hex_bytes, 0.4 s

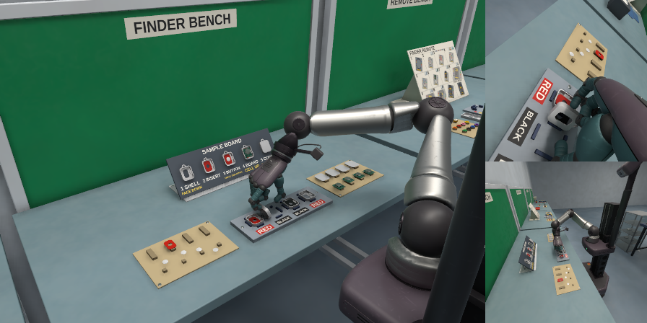R 61 586 869, 0 100 0, -80 0 -60, 30, tips 15 16 107, 16 78 107, 6 44 75, -10 40 66, -21 39 60. Base. Camera 625, -1 46 89, 100 1 0

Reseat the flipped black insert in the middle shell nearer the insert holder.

7FE7F27F3800800800B0F80080080080280980D800800800800800800800800800800800800
